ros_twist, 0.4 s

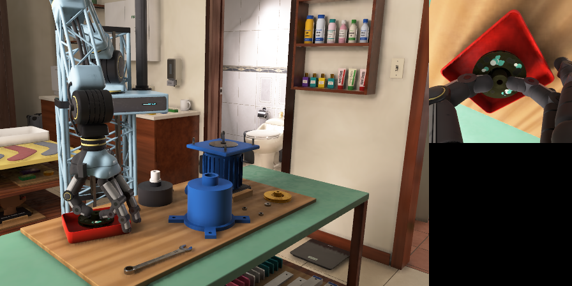R 736 -216 849, 0 0 -100, 67 74 0, 19, tips 0 -23 157, 30 95 176, 0 19 159, -30 94 176. Base. Camera 1687 -441 1240, -84 50 -21, 51 86 2

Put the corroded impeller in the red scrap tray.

twist: {linear: {x: 0.001, y: -0.001, z: -0.041}, angular: {x: 0.00, y: 0.00, z: 0.00}}
gripper: {position: 0.004}
thumb: {thumb_x: 0.000, thumb_y: 0.000, thumb_z: 0.000}
index: {index_x: 0.000, index_y: 0.000, index_z: 0.000}
middle: {middle_x: 0.000, middle_y: 0.000, middle_z: 0.000}
ring: {ring_x: 0.000, ring_y: 0.000, ring_z: 0.000}
cmd_vel: {linear: {x: 0.000, y: 0.000}, angular: {z: 0.000}}
